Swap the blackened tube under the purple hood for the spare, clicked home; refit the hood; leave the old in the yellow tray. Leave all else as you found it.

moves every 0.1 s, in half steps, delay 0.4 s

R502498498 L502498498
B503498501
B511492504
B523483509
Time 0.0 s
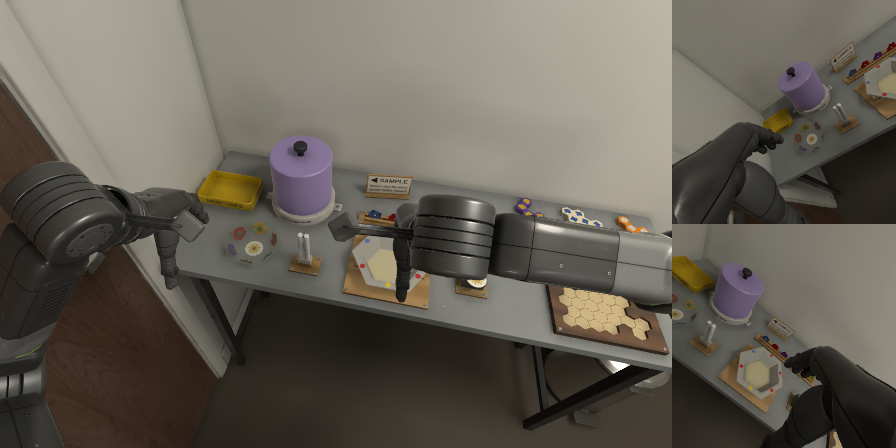C551 R530614323500600500512500599096t515488623i521606624m504606625r487607622l472604602e605577287 L450612326500600500488500401096t515512623i521394624m504394625r487393622l472396602e400621278

B535475514
B544469517
B550465518
L500498502 B553463520
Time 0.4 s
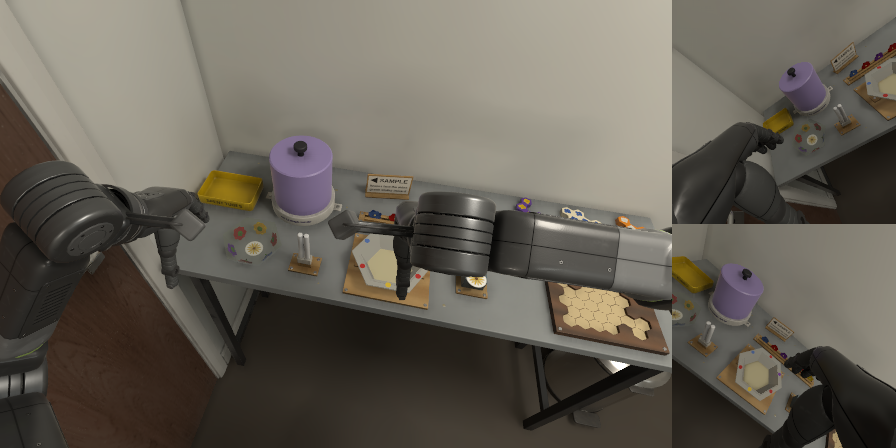C551 R531614325501600500512500599096t515488623i521606624m504606625r487607622l472604602e606577289 L450612327501600500489500401096t515512623i521394624m504394625r487393622l472396602e401621279

B553463520
B549466519
B543469517
B535475514
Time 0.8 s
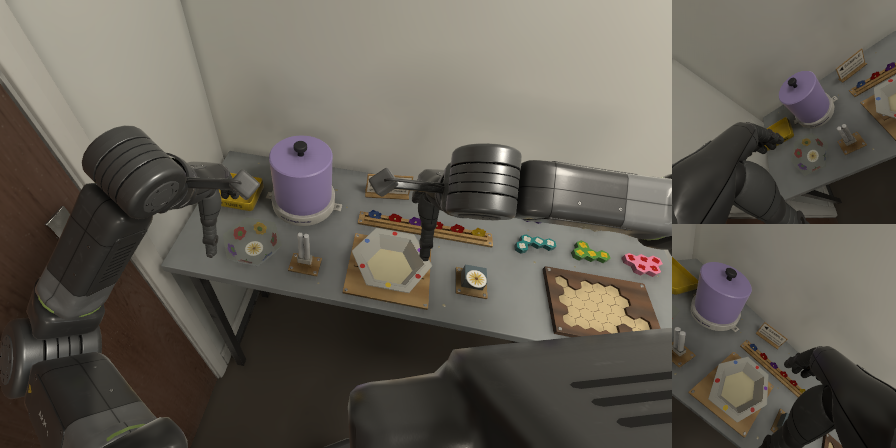C551 R542614344500600500507500600096t515488623i521606624m504606625r487607622l472604602e617578308 L461612342500600500493500400096t515512623i521394624m504394625r487393622l472396602e412621290

B525482510
B513491505
hold
hold
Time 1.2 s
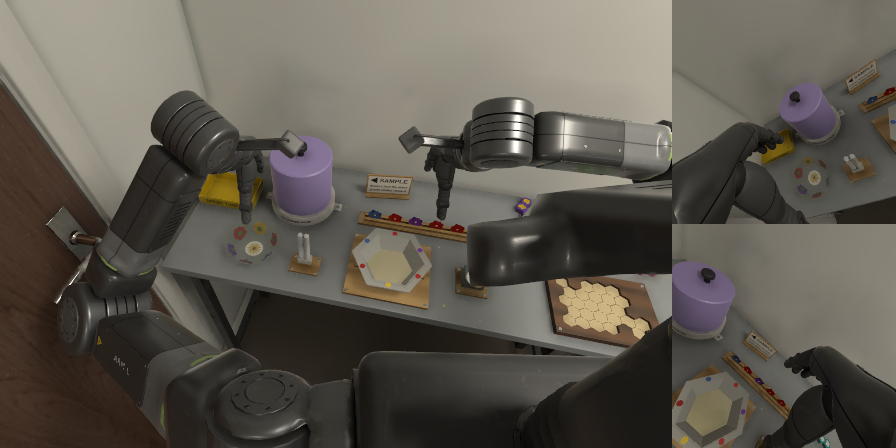C551 R551615363500600499501501600096t515488623i521606624m504606625r487607622l472604602e628577332 L470612358500600500499500400096t515512623i521394624m504394625r487393622l472396602e424621302

hold
R502500502
hold
hold
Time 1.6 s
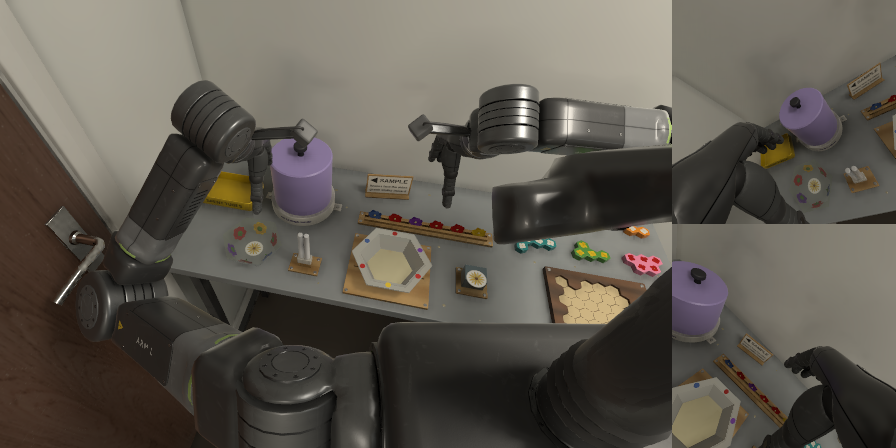C551 R553614368500600500500500600096t515488623i521606624m504606625r487607622l472604602e632577341 L473612361500600500500500400096t515512623i521394624m504394625r487393622l472396602e428621307

hold
hold
hold
R502498498
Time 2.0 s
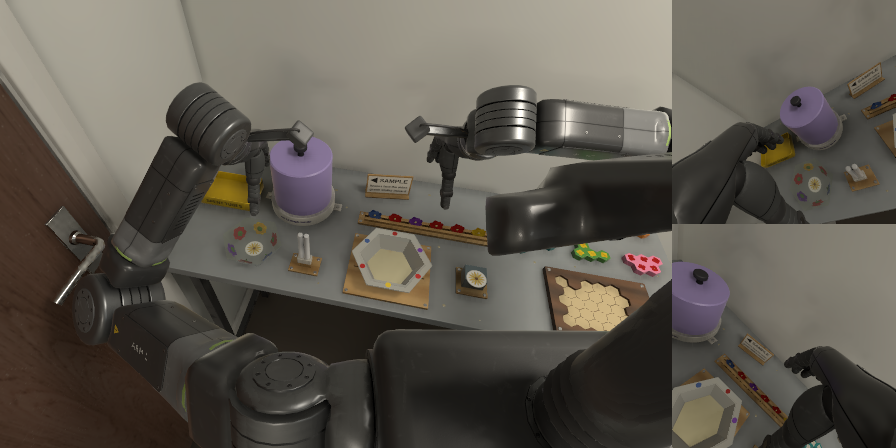C551 R552614367500600500500500600096t515488623i521606624m504606625r487607622l472604602e631577340 L472612361500600500500500400096t515512623i521394624m504394625r487393622l472396602e428621307

Li501500500r500511501l500502501
Li502500500m501500500r500542494l502524507
Li502500500m502500500r502563467l506554496
Lr503549448l507560468
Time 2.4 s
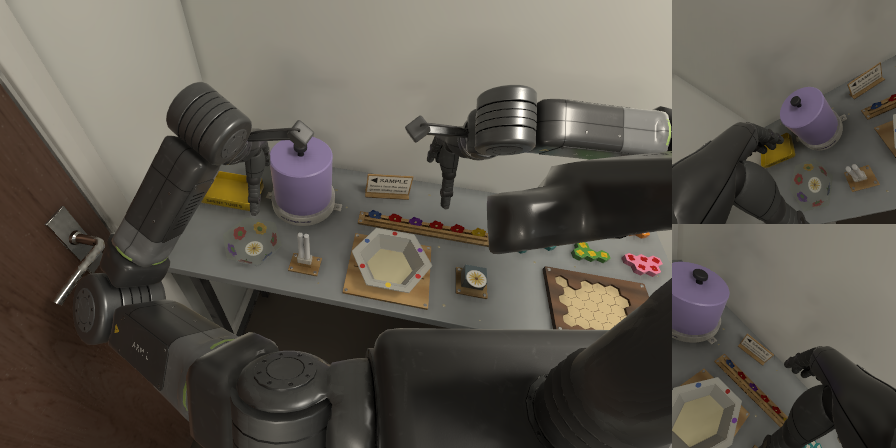C551 R553614368500600500500500600096t515488623i521606624m504606625r487607622l472604602e631577341 L472612361500600500500500400096t515512623i521394624m504394625r487393622l472396602e428621307

Lr502522458l505537455
Ll501510466
Ll500500486
Li500502501r500499495l500499494
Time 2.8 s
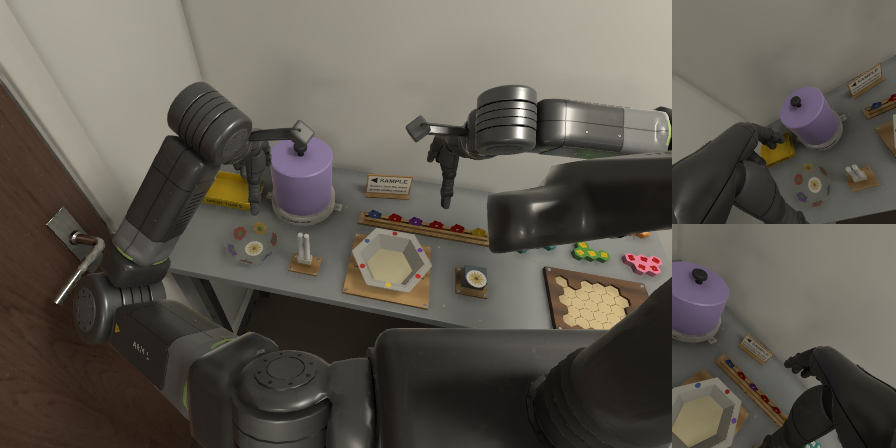C551 R553614368500600500500500600096t515488623i521606624m504606625r487607622l472604602e631577340 L472612361500600500500500400096t515512623i523395624m505394625r489451601l476439605e429621307

R512498495 L506500510500502500500t500494501i500509501m500506500e500496502
R529498489 L511504531500504500500t500489501i500514501m500512500e498488504
R549498482 L517510557500506500500t500488501i501512500m500512500e496476508
R563498479 L522514579502508500500t500487500i501509500m500512500e499468516
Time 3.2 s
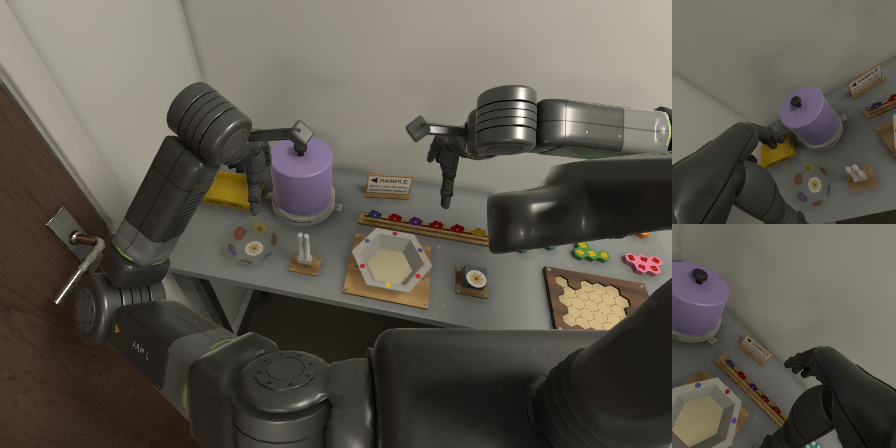C551 R553614368500600500500500600096t515488623i521606624m504606625r487607622l472604602e631577340 L472612361500600500500500400096t515512623i523395624m506394625r490461570l478462563e429621307

R571498475 L524520595502510500500t500495500i500504500m500505500e513476531
R573498475 L525522605502512500500t500494500i500503500m500505500e532492546
R569498477 L527522609502512500500t500495500m500502500
R559498479 L529522611502512500500t500484500i499506500m500507500r500500497l501500498
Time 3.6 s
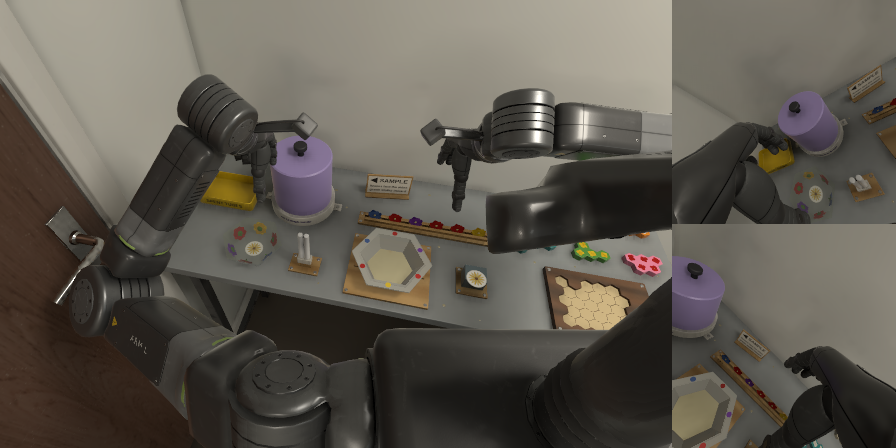C551 R559614366500600500500500600096t515488623i521606624m504606625r487607622l472604602e636578339 L474614369500600499497499400077t515500624i524409626m506406625r490460566l478461560e428619308

R547500482 L529524607502512500500t500496500i500502500m500502500r500500499l501500500
R535498486 L527524607502512500500t500503500i500499500
R522498491 L522522591504510500500r500500501l500500501
L519520571504508500500t500505500
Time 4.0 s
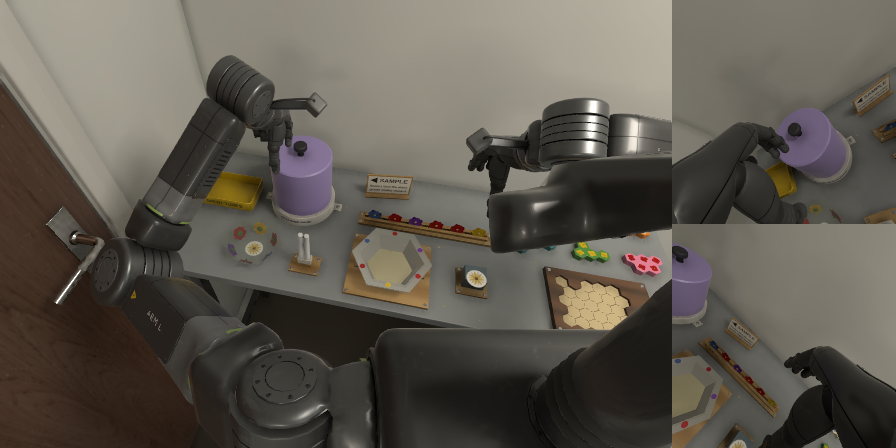C551 R573614362500600500500500600096t515488623i521606624m504606625r487607622l472604602e650579332 L479618390500600499489499401064t515492624i524413626m506412625r490460566l478461560e434616316

L512520547t500502500
L509520528502502500500
L503514512
L502506504
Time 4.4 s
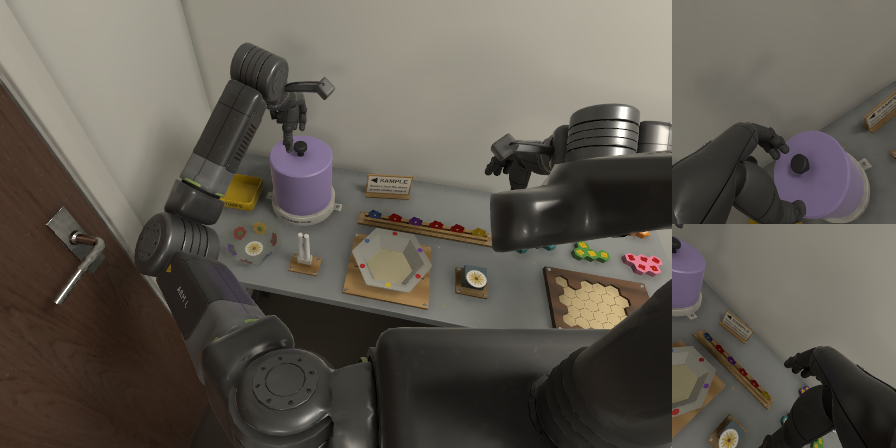C551 R579614359500600500500500600096t515488623i521606624m504606625r487607622l472604602e657581327 L483624410500600499481499402062t515491624i524414626m506414625r490460566l479461560e445615327

hold
hold
hold
hold
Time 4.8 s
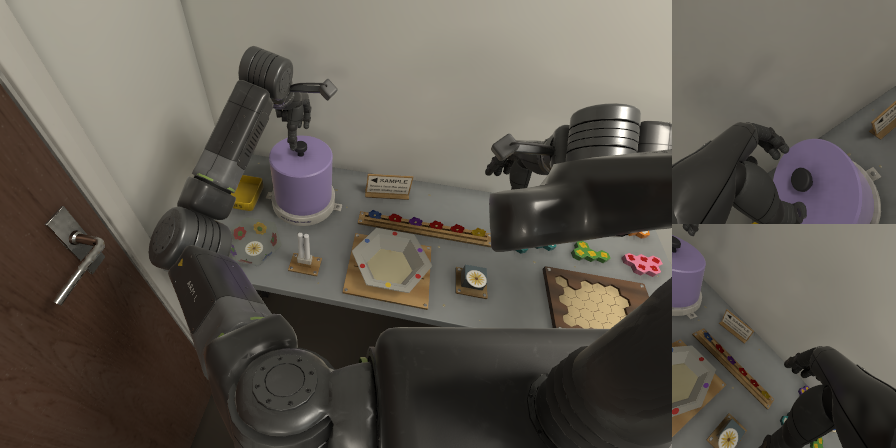C551 R579614359500600500500500600096t515488623i521606624m504606625r487607622l472604602e657581327 L485627416500600500480500402064t515492625i524414626m506414625r490460566l479461560e449616330

hold
R500496496 L502494496
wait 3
R502498498 L500510498t500497500i500503500m500503500
L502522498t500491500i500508500m500509500
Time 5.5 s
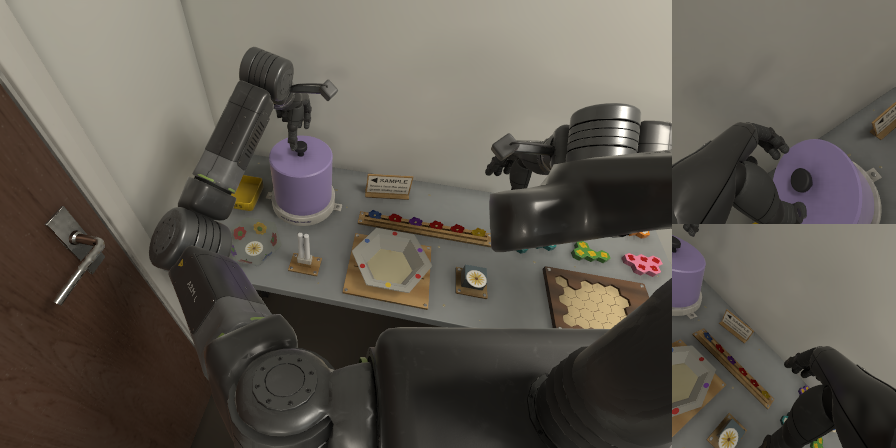C551 R579614359500600500500500600096t515488623i521606624m504606625r487607622l472604602e657581327 L485627416500600500480500402064t515492625i524414626m506414625r490460566l479461560e449616330

L502532498t500488500i500511500m500512500
L502528498t500489500i500512500m501512500
L500522498t500490500i500512500m501512500
L500514496t500490500i500513500m500512500
L500506498t500490500i500506500m500505500
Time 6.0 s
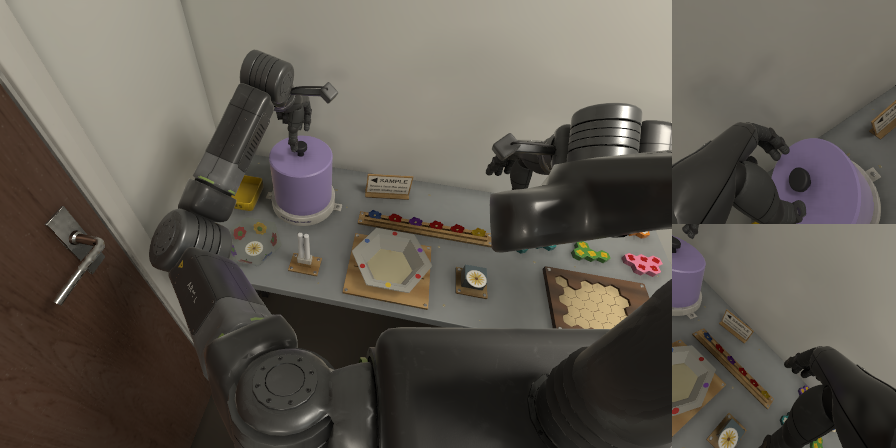C551 R579614359500600500500500600096t515488623i521606624m504606625r487607622l472604602e657581327 L485629416500600500480500402057t515489625i524417626m506418625r490460566l479461560e449617330

Lt500500499i500504500m500502500
Lt501489496i499507497m500506497r500500499l500500499
Lt503475491i498513495m499512494r500500497l501500497
Lt504466487i497517494m499516493
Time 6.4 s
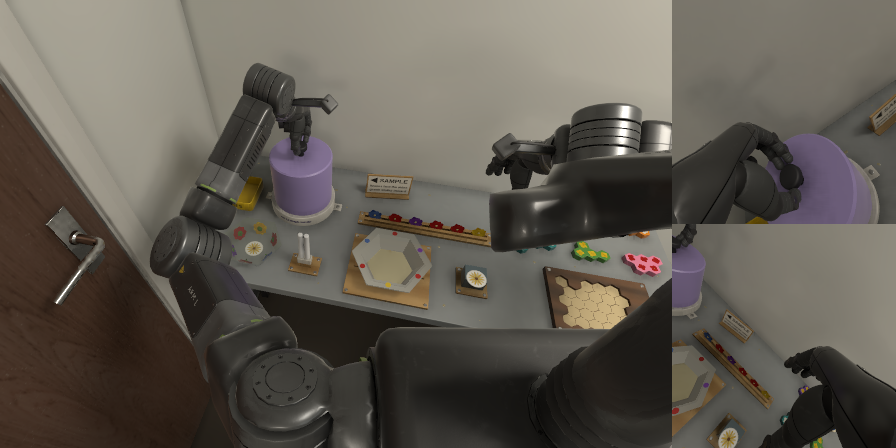C551 R579614359500600500500500600096t515488623i521606624m504606625r487607622l472604602e657581327 L485634416500600500480500402027t515476625i524433626m507434626r490460566l479461560e449620328

Lm499514494r500500497l501499497
Lt504467487i498517494m499515494r500500497l501500497
Li498518494l500500498
Lr500500497l500500498
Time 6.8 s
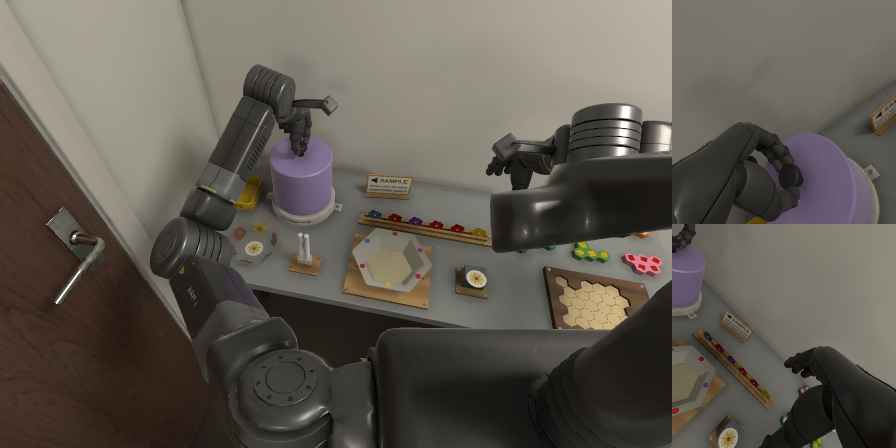C551 R579614359500600500500500600096t515488623i521606624m504606625r487607622l472604602e657581327 L485635416500600501480501402023t515474624i524435625m506436624r490460565l479461558e449620328

hold
Lr500499497l500499498
L500490498
L500474498
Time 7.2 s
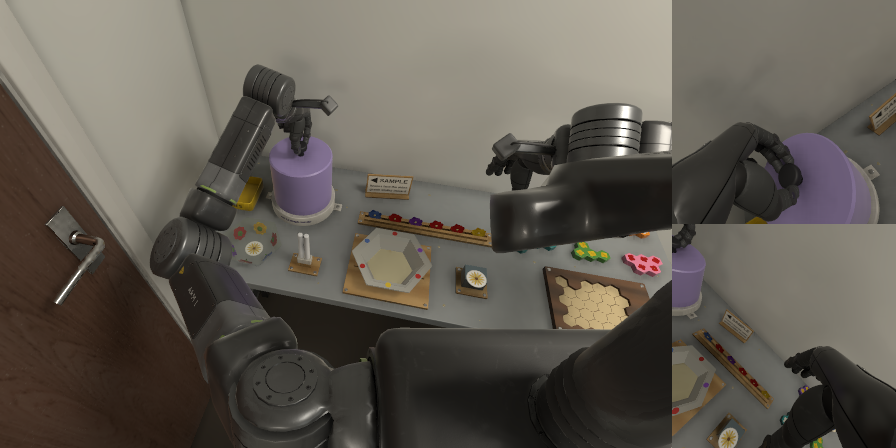C551 R579614359500600500500500600096t515488623i521606624m504606625r487607622l472604602e657581327 L485635416500600501480501402022t515473624i524436625m505437625r490460561l479461555e449620328

L502446498t504468488r500499499l500499499
L502418498
L502396496t504470488i497517494m500513494l500499499
L502384496t503470489r499499499l500499499
L504380496
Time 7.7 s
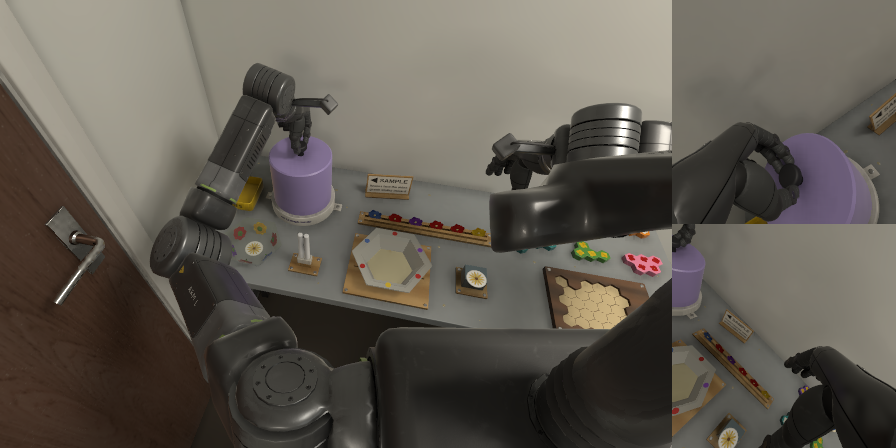C551 R579614359500600500500500600096t515488623i521606624m504606625r487607622l472604602e657581327 L485633416500600500480500402021t515473624i524436625m505437625r490459558l479460552e449619329

L508380498
L528390497e533422528
L556404497
L584432498
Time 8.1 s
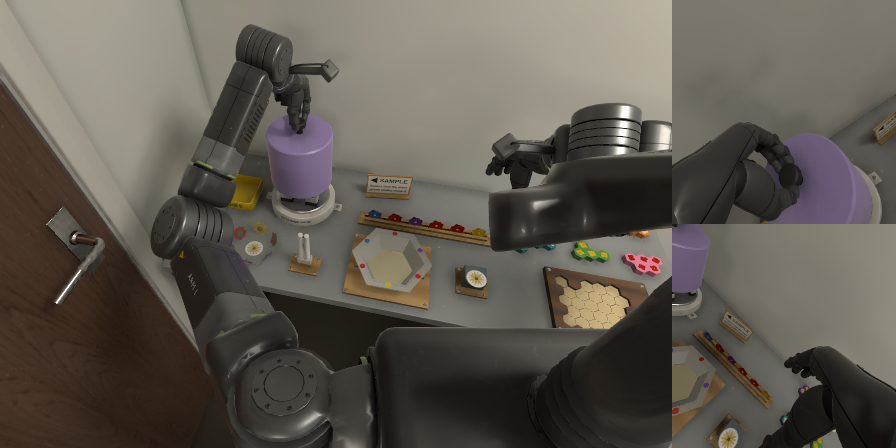C551 R579614359500600500500500600096t515488623i521606624m504606625r487607622l472604602e657581327 L485618416500600501480500402021t515473624i524435625m505437625r490459557l478459551e451610333

L604460499
L612484497
L616498497
L614506497
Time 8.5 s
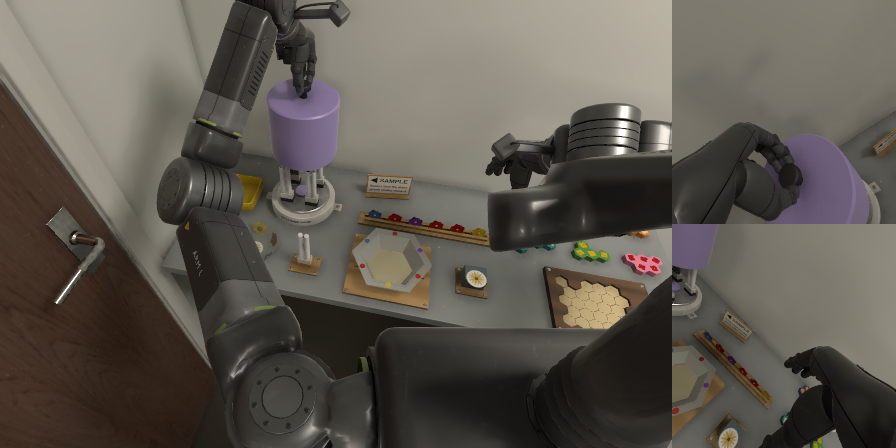C551 R579614359500600500500500600096t515488623i521606624m504606625r487607622l472604602e657581327 L490594415500600500480500402022t515473624i524435625m505437625r490458556l478458551e457596338

L614514497e565494515
L610518497t503471489r500499499e558486511
L610524497e556488507
L610528497
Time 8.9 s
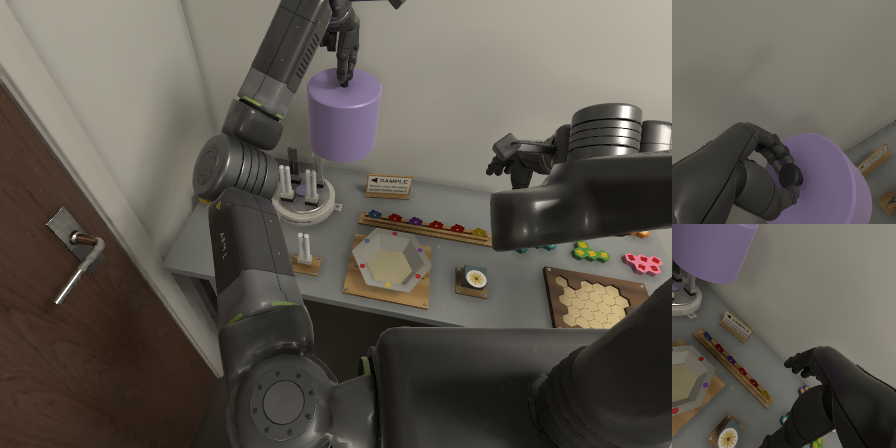C551 R579614359500600500500500600096t515488623i521606624m504606625r487607622l472604602e657581327 L512590416500600500480500402022t515473624i524435625m505437625r490458556l478458551e470591343

L610532497
L610532497
L608530497e578490498
L606534497e572478493
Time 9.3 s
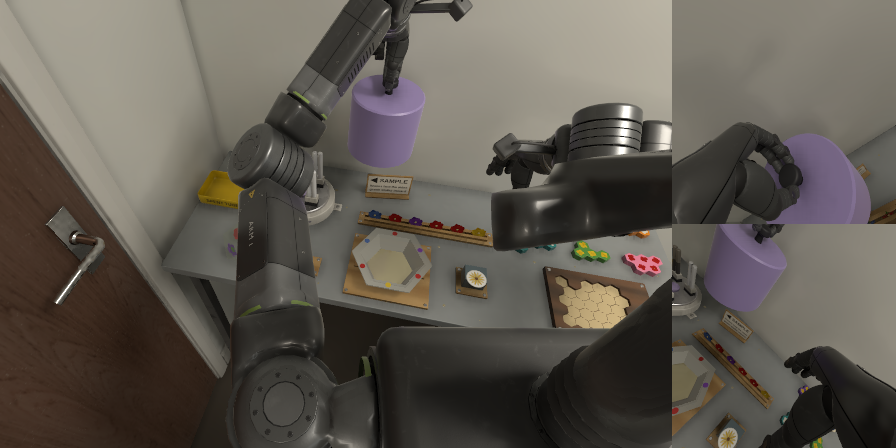C551 R579614359500600500500500600096t515488623i521606624m504606625r487607622l472604602e657580327 L535594416499600500480500402022t515473624i524435625m505437625r490457556l478458551e483589346

L602540497e567470489
L588556498e557476489
L572574497e545496490
L546592500500500498500e522510495
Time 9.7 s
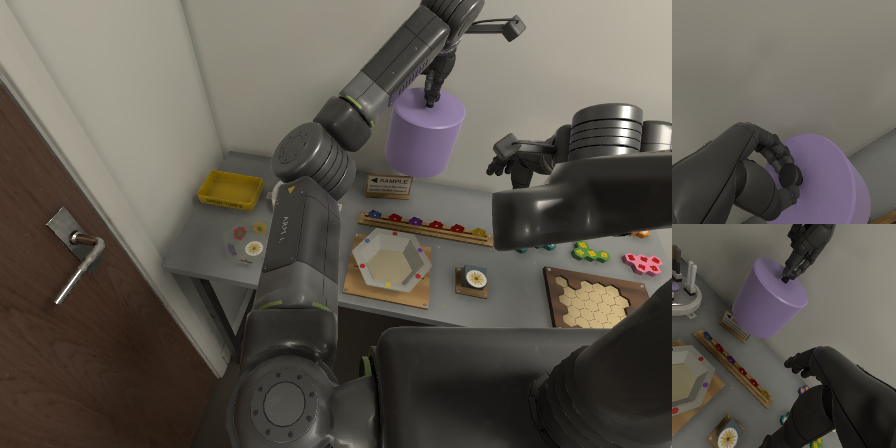C551 R579614359500600500500500600096t515488623i521606624m504606625r487607622l472604602e657581327 L557601416500600500480500402022t515473624i524435625m505437625r490457556l478458551e498589346

L524604499e504518500
L504602498e494524506
L498592496e490534504
L496572496
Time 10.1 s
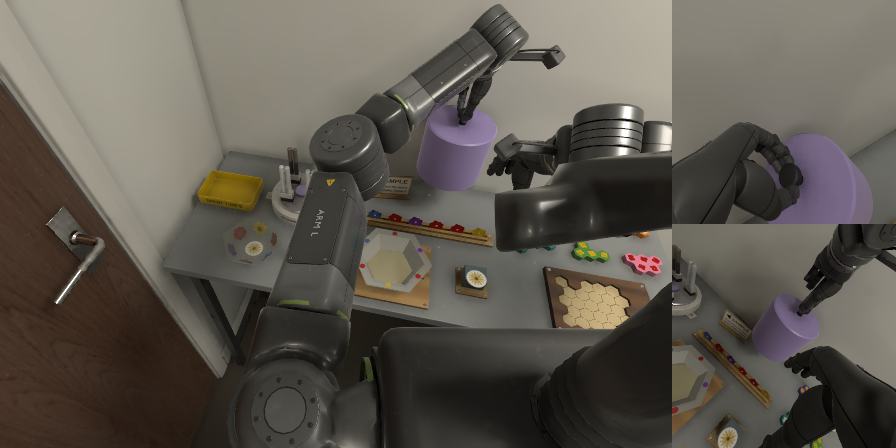C551 R580614359500600500500500600096t515488623i521606624m504606625r487607622l472604602e657581327 L576613416499600501480500402022t515473624i524435625m505437625r490457556l478458551e510585344

L498546498
L498526498
L498516498
L496506498
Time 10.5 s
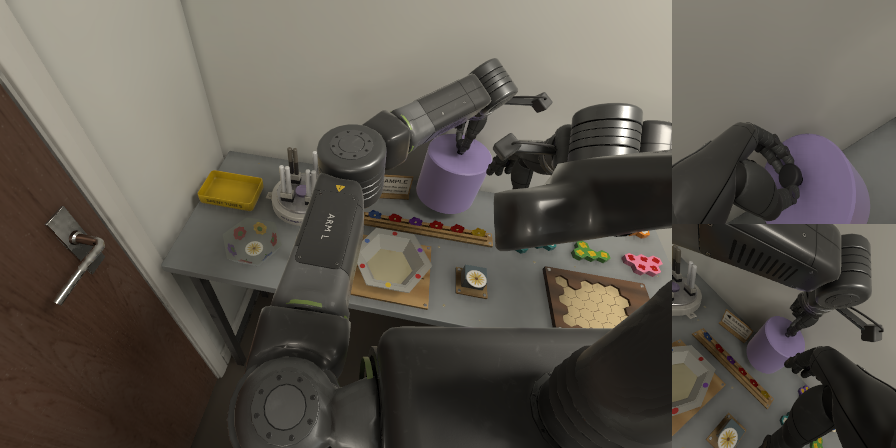C551 R579614359500600500500500600096t515488623i521606624m504606625r487607622l472604602e657581327 L579634416500600500480500402022t515473624i524435625m505437625r490457556l478458551e510590345

hold
L496498498
hold
hold
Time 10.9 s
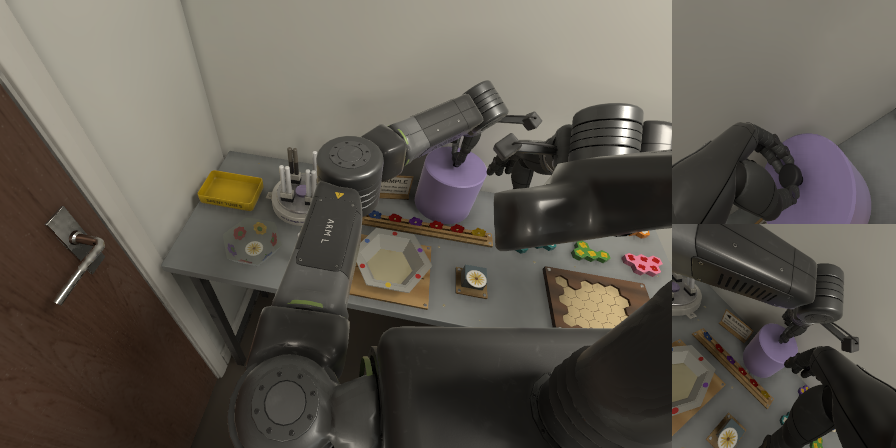C551 R580614359500600500500500600096t515488623i521606624m504606625r487607622l472604602e657580327 L580641416500600500480500402022t515473624i524435625m505437625r490457556l478458551e509594345

Lt501485496i498509498m500506498
L498494498t501500500i500501500m500501500
L498484498t500501500i500499500m500499500
L494472498t500501500i500498500m500498500
L482454499t500501500i500498500m500498500
L464444500t500503500i500496500m500496500r500501501l500501501
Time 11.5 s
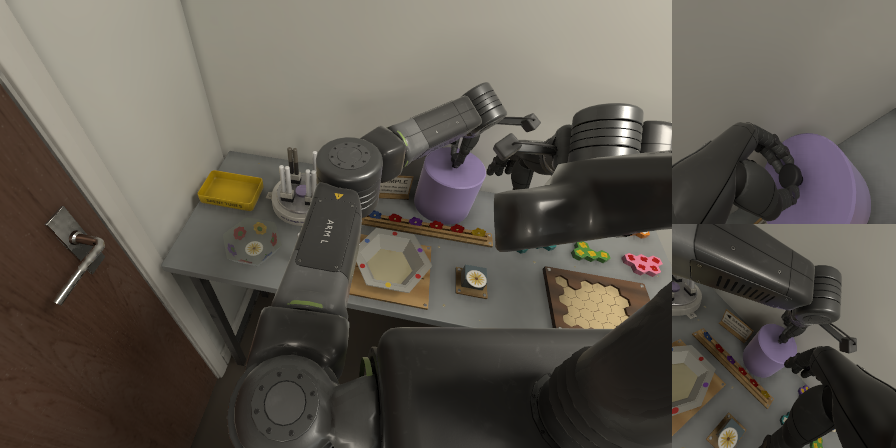C551 R579614359500600500500500600096t515488623i521606624m504606625r487607622l472604602e657581327 L579642416500600501480501402023t515474624i524435626m505437625r490457556l478458551e509594345

L432454505t500507500i500491500m500490500r500501502l500500503
L404478508t500507500m501490500r500500505l500501504e412488508
L385494509r500501504l501502506e400496505
L385500509r500502507e404502500
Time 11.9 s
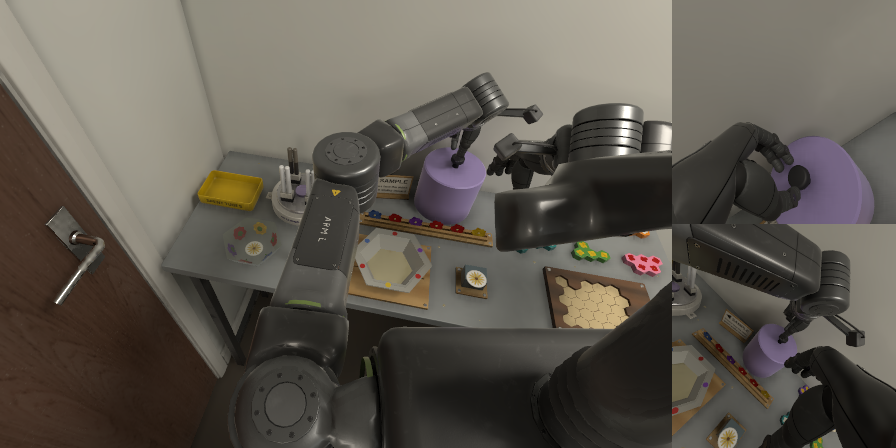C551 R580614359500600500500500600096t515488623i521606624m504606625r487607622l472604602e657581327 L578636416500600501480501402027t515476624i524433626m505435625r490457556l478458551e508592345

L386502507r500501505l501500502e406506494
L388504507r500500504l500500502e410508488
L387502509r500500502e417508484
L387502509e421508480
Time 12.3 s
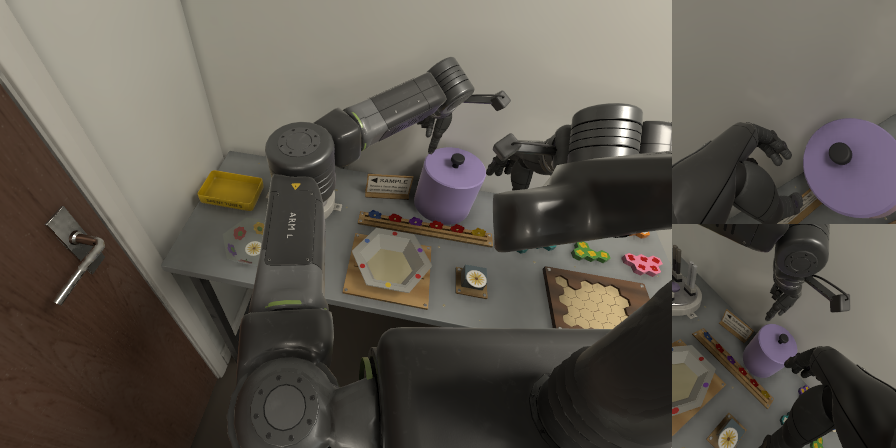C551 R579614359500600500500500600096t515488623i521606624m504606625r487607622l472604602e657581327 L559632418500600501480501402043t515483624i524424626m506424625r490459561l478460556e492589347

L387502509l501501501e427508479
L387502509e429508475
L387502509e435508473
L387504509e439508471
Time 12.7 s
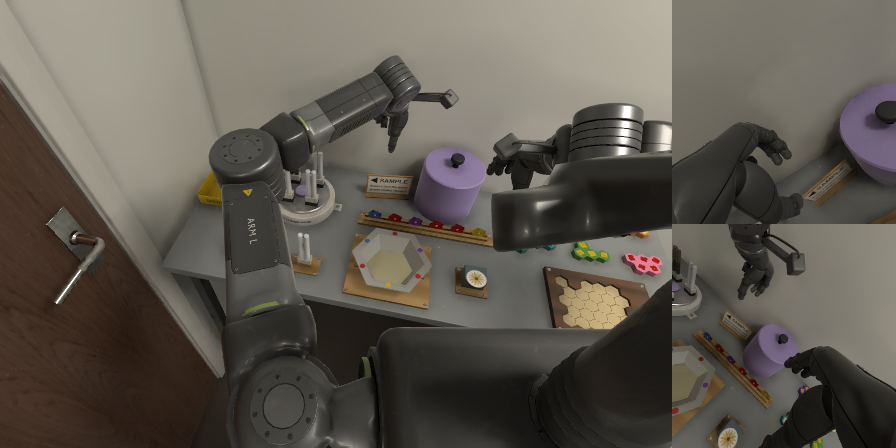C551 R579614359500600500500500600096t515488623i521606624m504606625r487607622l472604602e657581327 L537633420500600501480501402044t515483624i524424626m506424625r490460566l478460559e473591344

L389502509e445508471
L387504509e449508472
L389504509e453508470
L395506509
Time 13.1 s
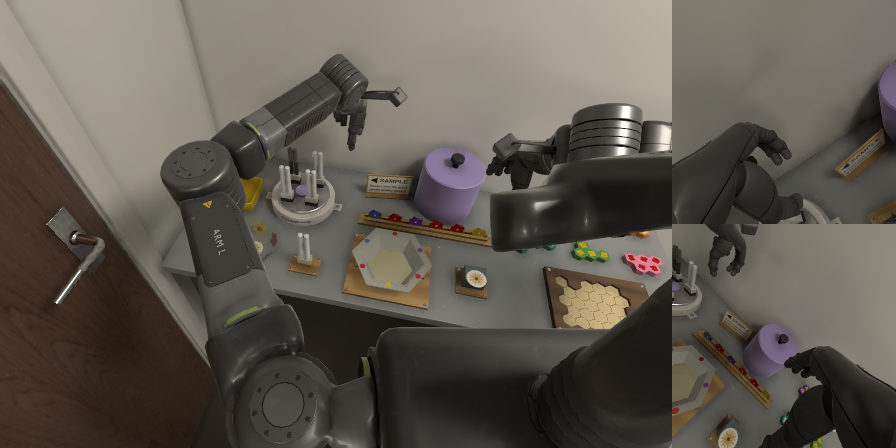C551 R579614359500600500500500600096t515488623i521606624m504606625r487607622l472604602e657581327 L514634422500600500480500402044t515483624i524424626m506424625r490460566l479461560e459592339

L416510506
L438514505
L464516502
L480518501
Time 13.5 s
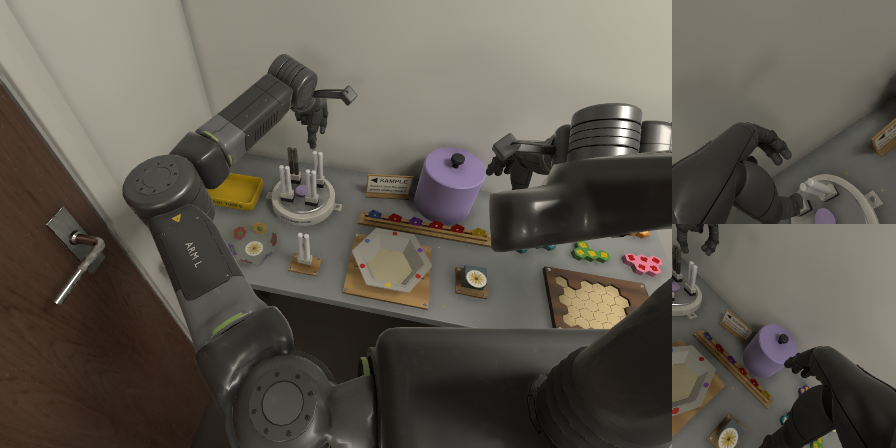C551 R579614359500600500500500600096t515488623i521606624m504606625r487607622l472604602e657581327 L492635424500600500480500402044t515483624i524424626m506424625r490460566l479461560e448594333

L492512498
hold
hold
hold
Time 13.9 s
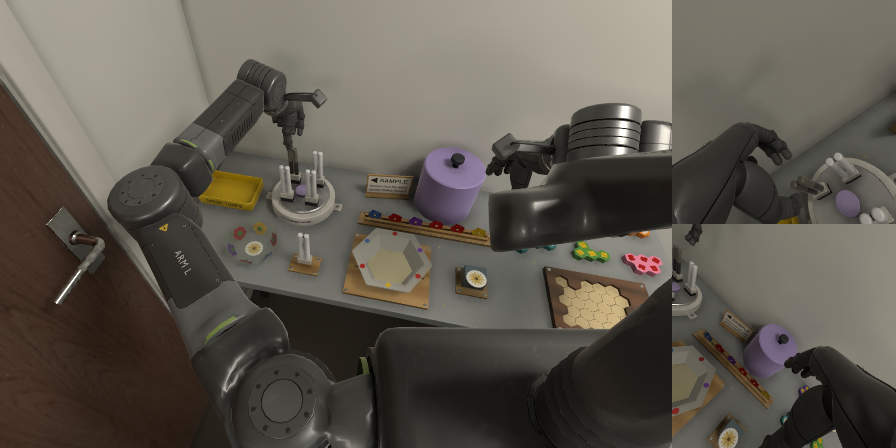C551 R579614359500600500500500600096t515488623i521606624m504606625r487607622l472604602e657581327 L480638425500600500480500402044t515483624i524424626m506424625r490460566l479461560e444596330

L502512498t500495500i500506500m500505500
L502528500
L502540500t500495500i500507499m500505500
L500536500t500496500i500507499m500505500
L500526498t500496500i500506500m500505500
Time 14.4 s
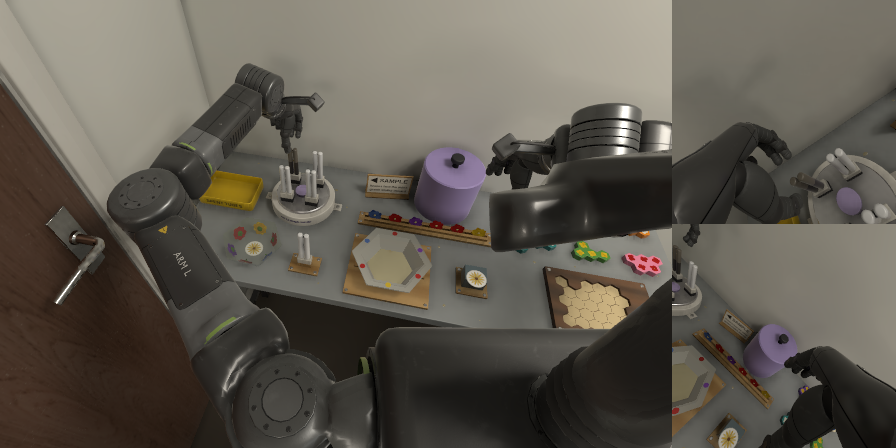C551 R579614359500600500500500600096t515488623i521606624m504606625r487607622l472604602e657581327 L479640425500600500480500402044t515483624i524424626m506424625r490460566l479461560e443597329

L500516498t500496500m500505500
L502506498t500496500i500504500m500505500
Lt500496500i500505500m500505500
Lt500495500i500505500m500505500
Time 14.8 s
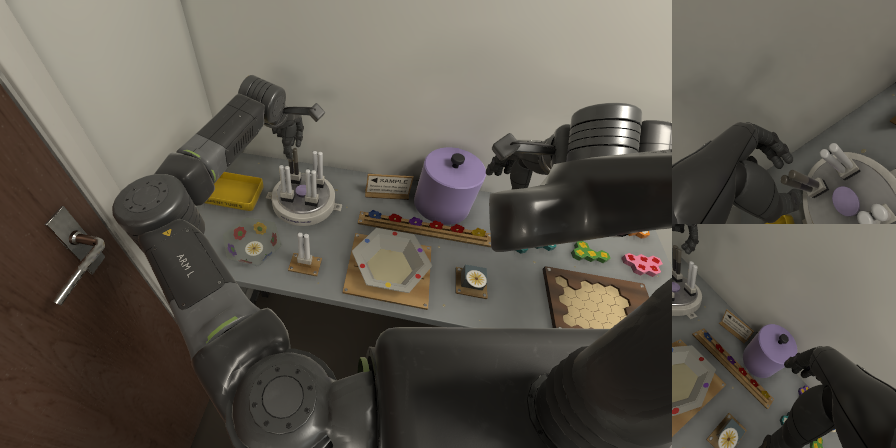C551 R579614359500600500500500600096t515488623i521606624m504606625r487607622l472604602e657581327 L479646426500600500480500402031t515478624i524433625m506430625r490460566l479461560e444600330

Lt500495500i500505500m500505500
Lt500495500i500506500m500505500
Lt500495500i500506500m500505500
Lt500495500i500501500m500505500
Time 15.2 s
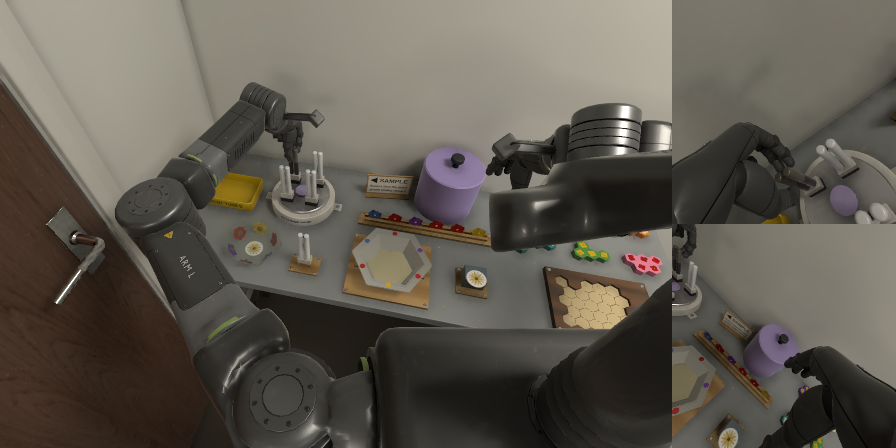C551 R579614359500600500500500600096t515488623i521606624m504606625r487607622l472604602e657581327 L479649426500600500480500402020t515473624i524439625m506437625r490460566l479461560e444601329

Lt500499500i499502499m500501500
Lt501485495i498509496m500506496r500500499l500500499
Lt503473489i496516494m499512493r500500497l500500497
Lt503473488l501500497
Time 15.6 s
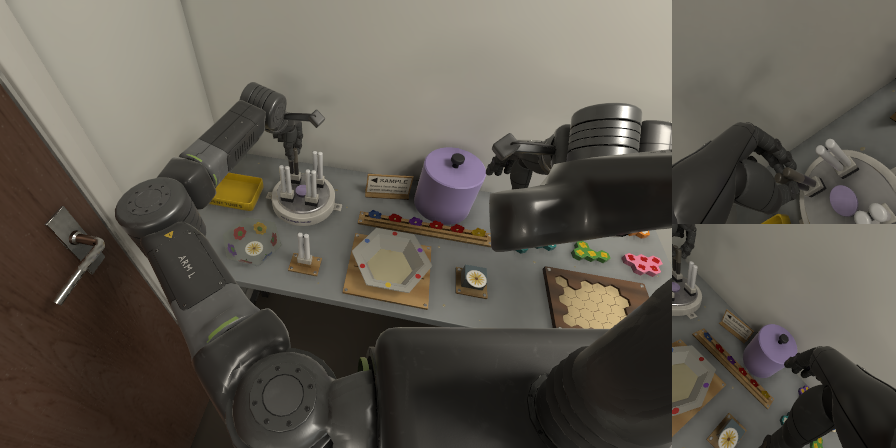C551 R579614359500600500500500600096t515488623i521606624m504606625r487607622l472604602e657581327 L480649426500600500480500402009t515468625i524444626m506443626r490460566l479461560e444601329

Li496516494m499512494r500500497l501499497
Lt503474489r500500497l501499497
Lr500500497
Lr500500497l500500498
L500496498
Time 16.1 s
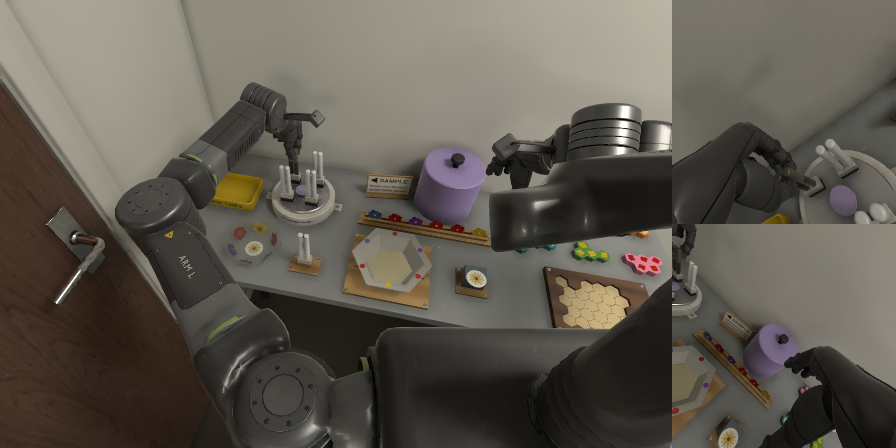C551 R579614359500600500500500600096t515488623i521606624m504606625r487607622l472604602e657581327 L480649426500600500480500402006t515465624i523445626m506444625r490460564l479461557e444601329

L500492498r500499497l500500498
L500488498
L500484498t504472488i497517493m498513493l500499498
L500478498t504469486i497518492m498515492r500499499
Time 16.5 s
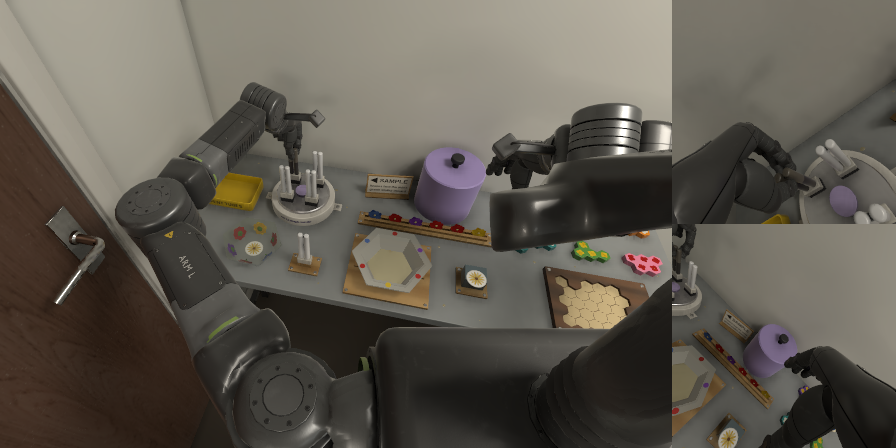C551 R579614359500600500500500600096t515488623i521606624m504606625r487607622l472604602e657581327 L480649426500600500480500402006t515466624i523445626m507445625r490460560l479460554e444601329

L500476496t505465483i496520490m499516491l500499499
L500484496i496519491r500499499l500499499
Lm502514492r499499499
Lt504468485i495516493m500513493r499499499
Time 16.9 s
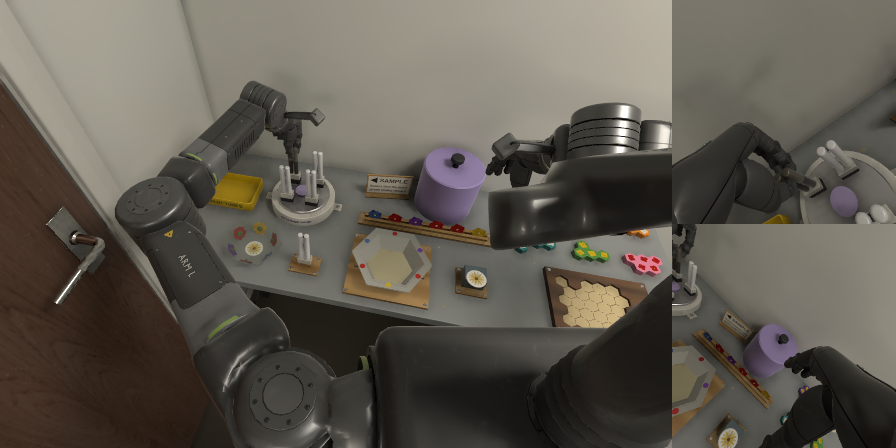C551 R579614359500600500500500600096t515488623i521606624m504606625r487607622l472604602e657581327 L480647426500600500480500402006t515466624i523445626m505445625r490459557l478460552e444601329

Lt503473489i497515494m500510495r500499499
hold
L500494498t503477491i495513495
L496482498500500502500t502482493i498512495m500508496e498486498
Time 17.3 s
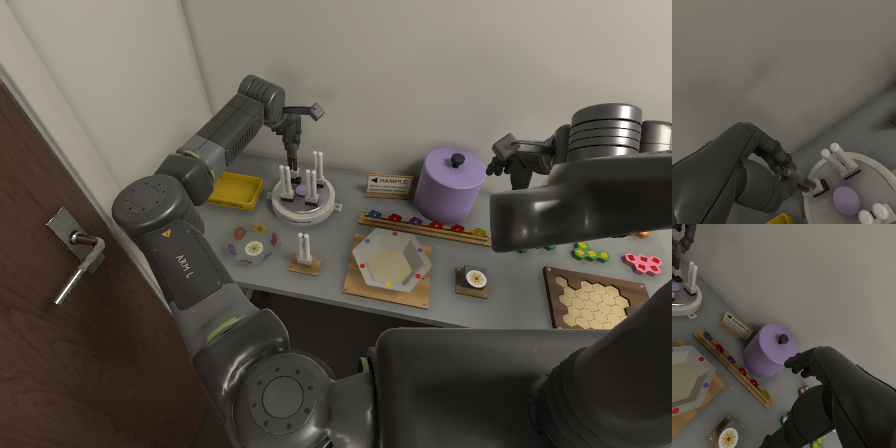C551 R579614359500600500500500600096t515488623i521606624m504606625r487607622l472604602e657580327 L479645426500600500480500402005t515466624i523446626m505445625r490458556l478458551e443600329

L488470497502500504500t502485495i499510496m500506497
L464470494504500510500t501487496i499508497m500505498
L440478491503500518500t501489497
L420490490505500524500t501490497i498506497m500504498
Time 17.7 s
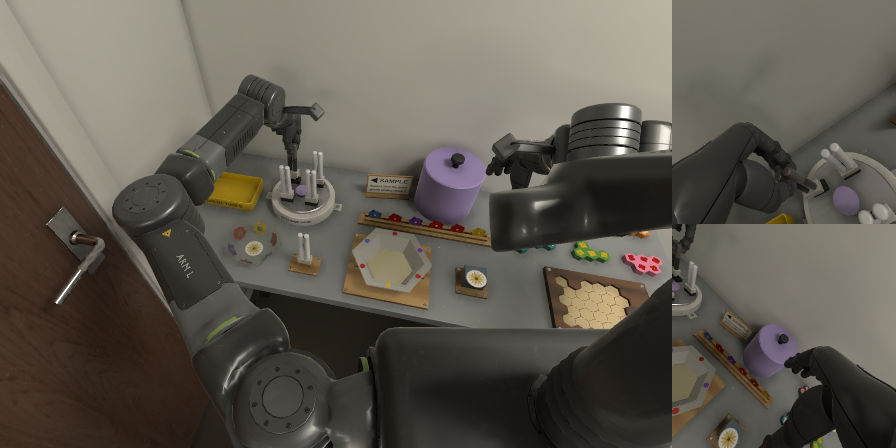C551 R579614359500600500500500600096t515488623i521606624m504606625r487607622l472604602e657581327 L479645426500600500480500402006t515466624i523445626m506445625r490457556l478458550e443600329

L412500492505500524500t501490497i498506498
L408508492505500526500t501491498m500503499
L408510492505500526500i499505498r499500501l500500501e477496479
L410512490507500526500t501492498i499505498e475496477
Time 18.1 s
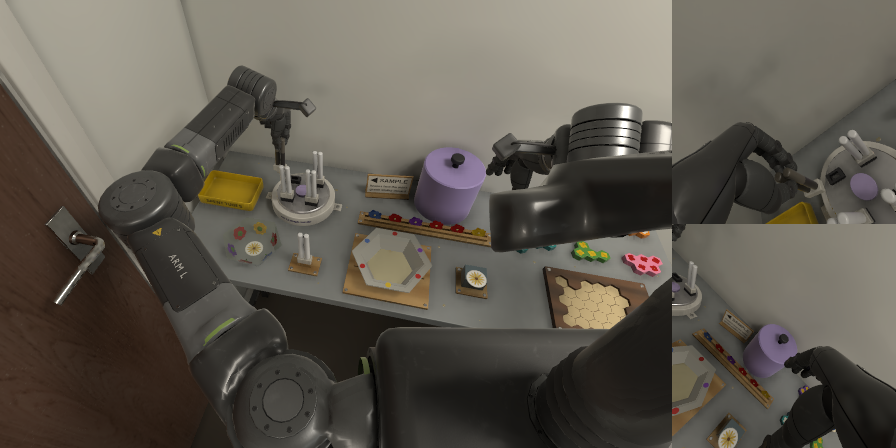C551 R579614359500600500500500600096t515488623i521606624m504606625r487607622l472604602e657581327 L470640425491600502480500402007t514467624i524446626m506444625r490457556l478458550e441596328

L412512490507500526500t502492498r500500501l501500501
L428516491505500522500r500500501
L442516493503500518500l501501501
L464518496501500512500
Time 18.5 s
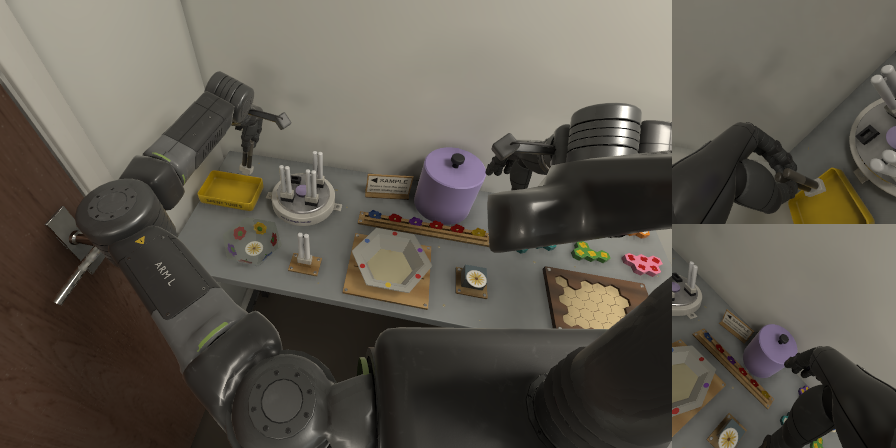C551 R579614359500600500500500600096t515488623i521606624m504606625r487607622l472604602e657581327 L451642424474596505480500402007t514467625i524445626m507444626r490457556l478458551e436596323

R502498498 L478516497502500508500
L492510498r500500501
hold
hold
